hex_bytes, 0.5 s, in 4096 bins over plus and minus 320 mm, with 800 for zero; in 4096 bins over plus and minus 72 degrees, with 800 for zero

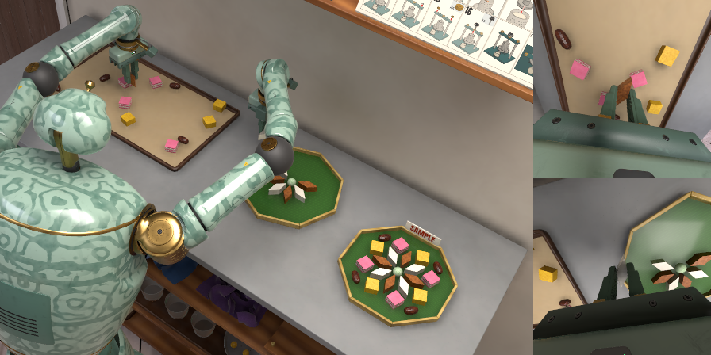R 99 1286 1331, 0 100 0, 83 0 -55, 18. L -312 1285 1534, -1 100 0, -66 0 -75, 18. Base. Camera 1377, 6 74 67, 100 -8 0

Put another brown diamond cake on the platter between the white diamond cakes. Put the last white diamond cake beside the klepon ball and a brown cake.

800802801800800800DAB8028007FF800800800DAE7625C9795
